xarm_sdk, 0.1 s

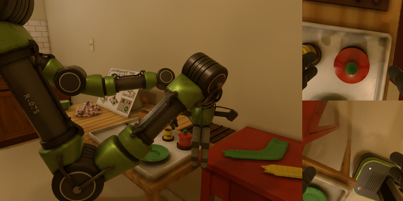R 462 -421 911, 0 0 -100, -89 -46 0, 106, tips 0 -62 145, 12 61 147, -12 61 146. L 680 -226 848, 29 2 -96, -5 -100 -4, 102, tips 0 60 146, 12 -59 146, -12 -59 147. Base. Camera -1 -675 1201, 70 66 -27, 68 -73 -2
right.set_servo_cartesian([462.2, -420.7, 911.3, 179.8, 0.2, -62.5])
right.set_gripper_position(716)
right.move_thumb(0.0, -62.3, 145.3)
right.move_index(11.5, 61.0, 146.8)
right.move_middle(-11.5, 60.9, 146.4)
left.set_servo_cartesian([679.9, -226.1, 847.7, -177.7, -16.7, -3.3])
left.set_gripper_position(687)
left.move_thumb(0.0, 60.2, 145.5)
left.move_index(11.5, -58.6, 146.4)
left.move_middle(-11.5, -58.9, 146.9)
base.move(0.0, 0.0, 0.0)

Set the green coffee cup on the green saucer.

right.set_servo_cartesian([462.2, -420.6, 911.4, 179.8, 0.1, -62.5])
right.set_gripper_position(717)
right.move_thumb(0.0, -62.9, 145.1)
right.move_index(11.5, 61.3, 146.7)
right.move_middle(-11.5, 61.4, 146.2)
left.set_servo_cartesian([679.7, -222.9, 862.7, -177.7, -16.7, -3.0])
left.set_gripper_position(690)
left.move_thumb(0.0, 60.5, 145.7)
left.move_index(11.5, -58.7, 146.7)
left.move_middle(-11.5, -59.3, 146.8)
base.move(0.0, 0.2, 0.0)
